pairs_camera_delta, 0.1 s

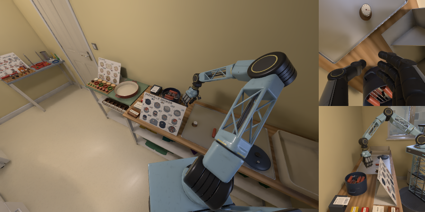R 287 -31 1059, -15 70 70, -92 15 -35, 31, tips 0 -28 176, 30 26 178, 0 26 178, -30 26 178. Base. Camera 933, 0 -67 -74

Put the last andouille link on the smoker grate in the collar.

position x=+43 y=+39 z=-16 rotation rx=-0.1 ry=+6.9 rz=+5.3 grip=+1 thumb thumb_x=+0 thumb_y=+0 thumb_z=+0 index index_x=+0 index_y=+0 index_z=+0 middle middle_x=+0 middle_y=+0 middle_z=+0 ring ring_x=+0 ring_y=+0 ring_z=+0 | base forward=+0 left=+0 turn_left=+0.0
